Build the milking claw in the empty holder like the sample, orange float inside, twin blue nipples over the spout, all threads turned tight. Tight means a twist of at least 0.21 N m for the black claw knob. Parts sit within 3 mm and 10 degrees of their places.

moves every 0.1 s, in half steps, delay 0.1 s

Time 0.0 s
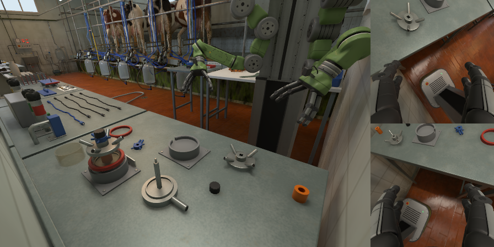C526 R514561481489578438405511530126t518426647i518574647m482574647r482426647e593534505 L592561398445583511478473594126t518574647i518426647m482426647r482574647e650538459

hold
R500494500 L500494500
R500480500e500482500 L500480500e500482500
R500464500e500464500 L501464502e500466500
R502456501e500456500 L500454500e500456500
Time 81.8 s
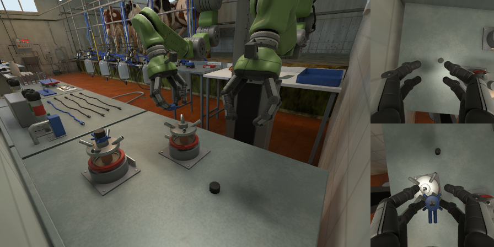C526 R492546383528591471430499428048t518468646i518532646m482522645r482478645e510510467 L532542341476591467420500560046t519531647i518470647m482469646r482531646e591509420

R545522491499472498500
R524532495499486498500
R509526502
hold
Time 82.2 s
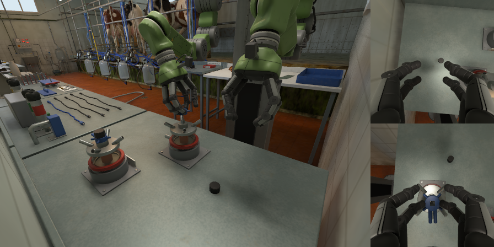C526 R498551382533591476441500420048t518468646i518532646m482522645r482478645e511512465 L532542341476591467420500560046t519531647i518470647m482469646r482531646e591509420

hold
hold
hold
R501500504501500504500
R501502504502500508500
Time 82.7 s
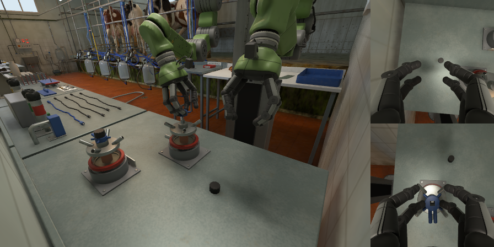C526 R498551382532591475440499420048t518468646i518532646m482522645r482478645e511512465 L532542341476591467420500560046t519531647i518470647m482469646r482531646e591509420

R501504504
R501508502
R501510502
R501508502
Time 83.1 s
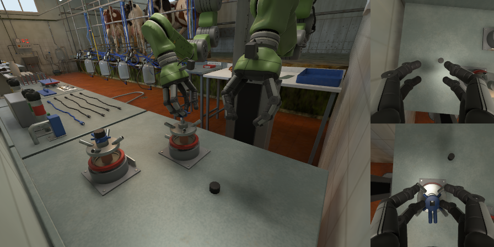C526 R498552382530593476440498420048t518468646i518532646m482522645r482478645e512513465 L532542341476591467420500560046t519531647i518470647m482469646r482531646e591509420

R501508504
R501510504
R501510504
R501510502501500502500
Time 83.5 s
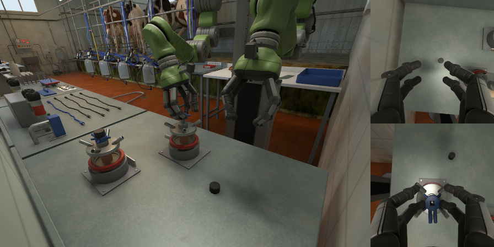C526 R498555382530593476441498420048t518468646i518532646m482522645r482478645e512514466 L532542341476591467420500560046t519531647i518470647m482469646r482531646e591509420

R501508502
R502508501
R501510502
R501510502
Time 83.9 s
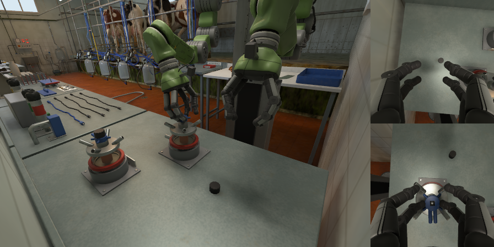C526 R498557382529593477441498420048t518468646i518532646m482522645r482478645e512515466 L532542341476591467420500560046t519531647i518470647m482469646r482531646e591509420

R501508502
R501508502
hold
hold
